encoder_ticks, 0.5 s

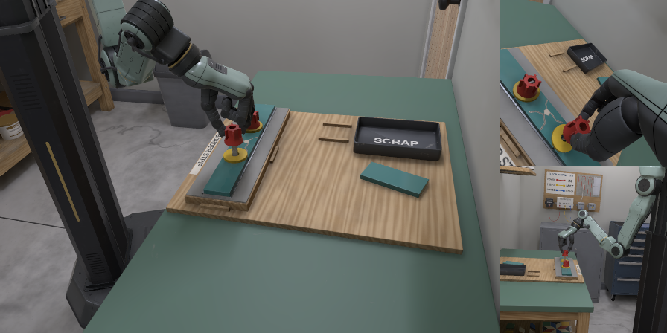R joints 69 13 113 35 -105 -49, 359 -389 115, 0 0 -100, 100 -7 0, 9, tips 19 36 148, 22 76 149, 8 54 76, -14 52 67. Torso joints 688. Camera 328 -1161 555, 6 82 -57, 99 -13 -7
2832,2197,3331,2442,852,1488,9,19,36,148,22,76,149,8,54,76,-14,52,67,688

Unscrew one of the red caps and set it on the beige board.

2764,2189,3349,2315,950,1691,0,23,63,138,26,49,139,8,54,76,-14,52,67,688
